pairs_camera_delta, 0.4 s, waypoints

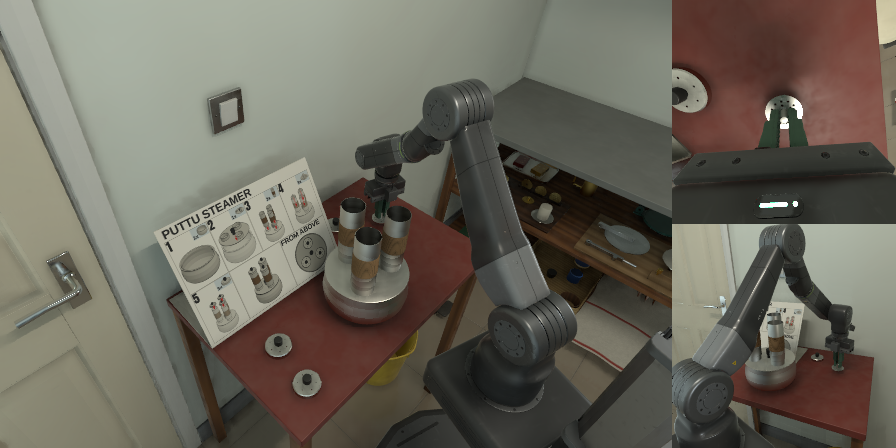R 136 -34 1354, -4 74 67, 88 -29 37, 11. Base. Camera 916, 4 -74 -67

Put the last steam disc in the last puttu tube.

position x=+3 y=-43 z=-140 grip=-11 | base forward=+0 left=+0 turn_left=+0.0
